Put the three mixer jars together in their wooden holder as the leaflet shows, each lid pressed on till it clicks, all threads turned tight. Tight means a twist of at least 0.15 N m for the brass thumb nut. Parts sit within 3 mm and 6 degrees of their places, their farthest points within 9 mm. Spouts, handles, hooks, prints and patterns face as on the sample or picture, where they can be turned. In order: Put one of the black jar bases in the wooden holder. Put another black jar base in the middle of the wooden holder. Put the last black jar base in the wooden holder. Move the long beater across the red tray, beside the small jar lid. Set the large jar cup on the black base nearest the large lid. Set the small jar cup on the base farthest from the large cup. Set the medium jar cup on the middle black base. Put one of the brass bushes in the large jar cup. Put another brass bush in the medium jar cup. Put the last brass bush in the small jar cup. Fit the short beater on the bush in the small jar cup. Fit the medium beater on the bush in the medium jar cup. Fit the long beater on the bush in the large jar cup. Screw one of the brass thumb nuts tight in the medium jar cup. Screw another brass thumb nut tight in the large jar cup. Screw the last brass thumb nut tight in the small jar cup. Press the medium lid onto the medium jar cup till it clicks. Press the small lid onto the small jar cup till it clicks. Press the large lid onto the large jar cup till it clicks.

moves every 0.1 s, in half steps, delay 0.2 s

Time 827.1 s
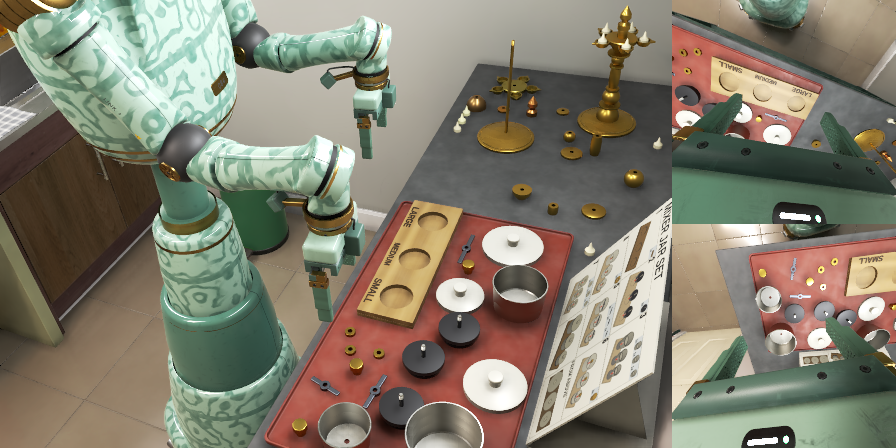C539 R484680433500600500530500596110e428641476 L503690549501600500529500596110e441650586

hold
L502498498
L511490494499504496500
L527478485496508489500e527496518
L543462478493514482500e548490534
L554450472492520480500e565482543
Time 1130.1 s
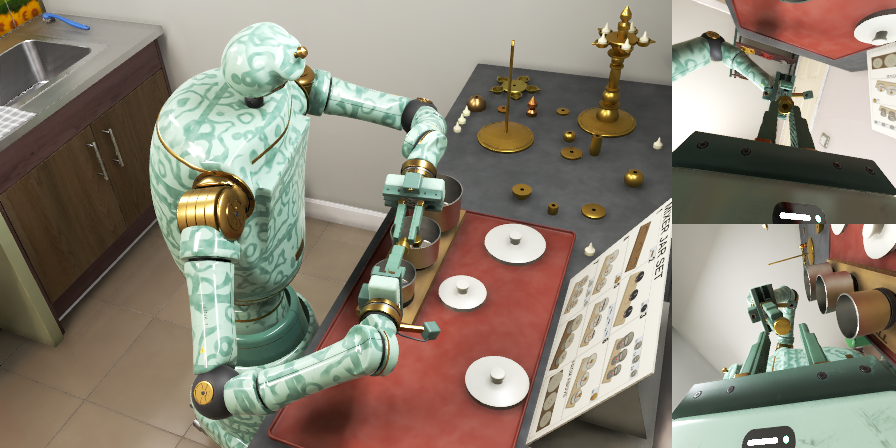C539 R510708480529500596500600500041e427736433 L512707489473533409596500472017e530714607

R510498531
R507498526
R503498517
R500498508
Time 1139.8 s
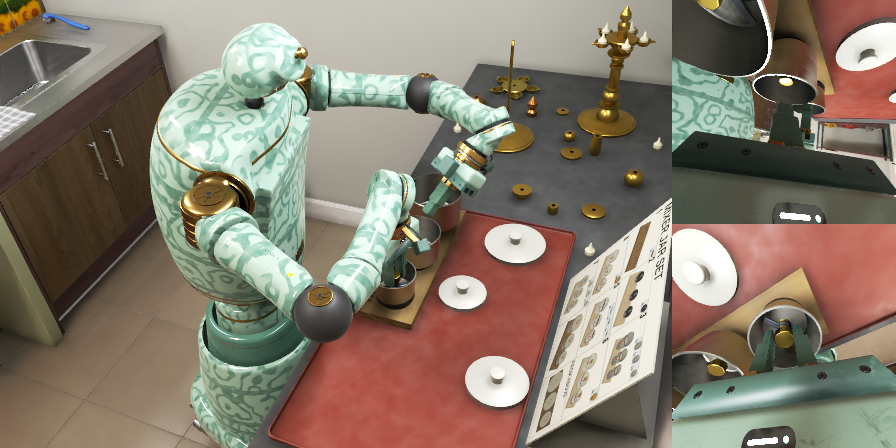C539 R508742501500600500427500432025e477695436 L527725531437572470543500410000e534701613

R498504502500616500500
R500504502500616500500
R500504500498618500500
R500504500498618500500
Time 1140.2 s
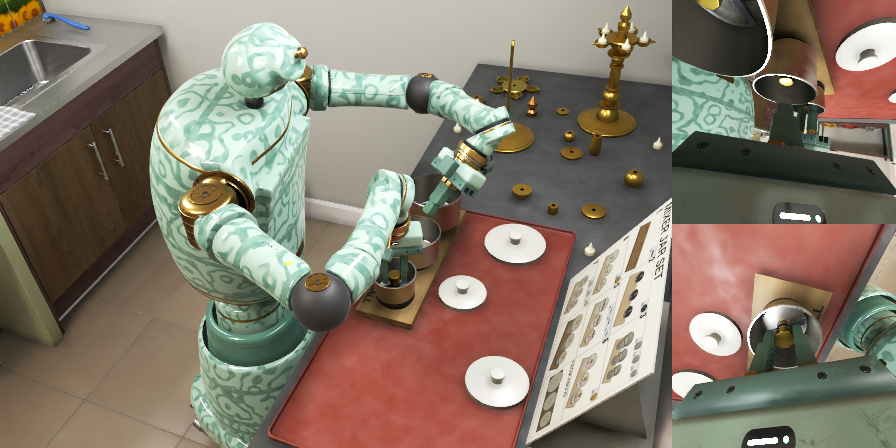C539 R508742501500600500400500508025e477688436 L527725531437572470543500410000e534701613

R500504500500616500500
R500504500500616500500
R500504500498618500500e501472506
R502504500498618500500
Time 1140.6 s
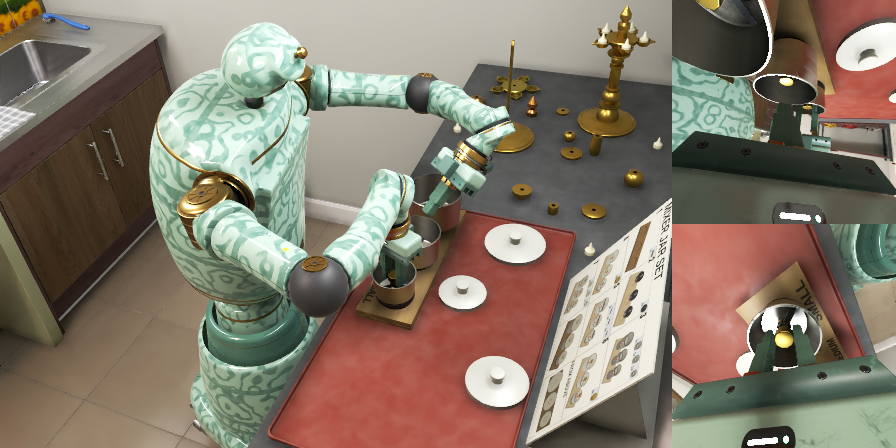C539 R508742501500600501438499579025e477681436 L527725531437572470543500410000e534701613

R502504498498618500500
R502504498498616500500
R500504498498616500500
R500502498498616500500
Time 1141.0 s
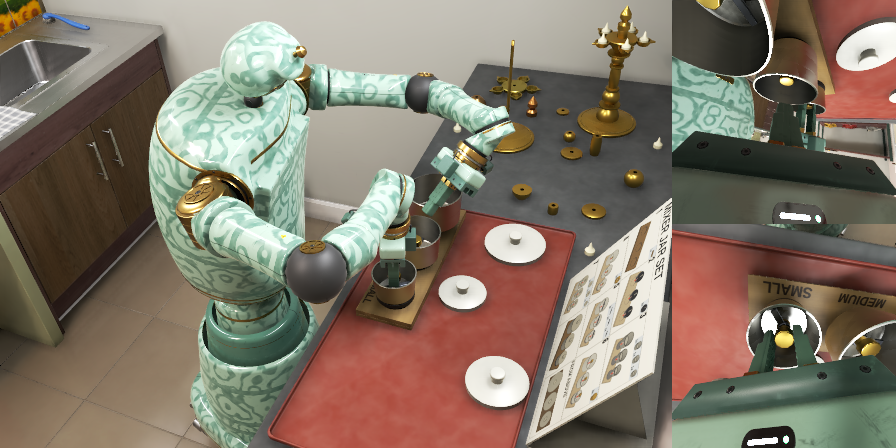C539 R508742502500600501517499599025e477674438 L527725531437572470543500410000e534700613

R500502498496616499500
R501502496496618499500e502468513
R498502498498614500500e499458518
R496504501500598502500e497396558
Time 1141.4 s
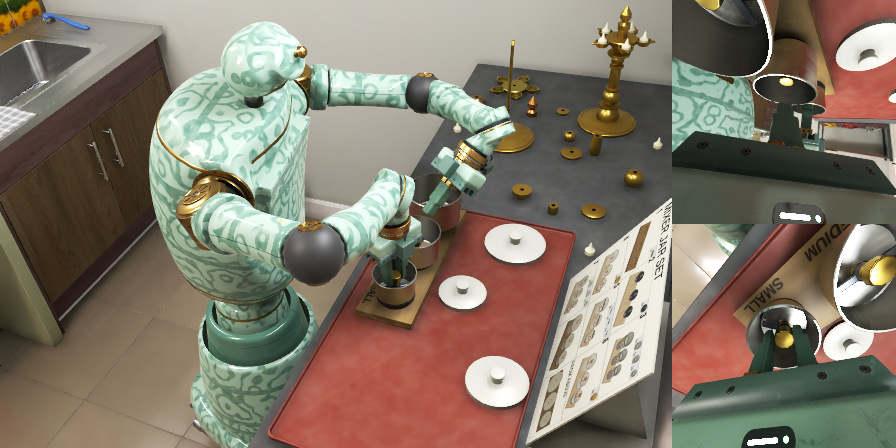C539 R508742502500600500584500554025e476667440 L527725531437572470543500410000e534700613

R496504501498584502500e495346611
R499502496498574500500e489354632
R501500494498550500500e490414594
hold
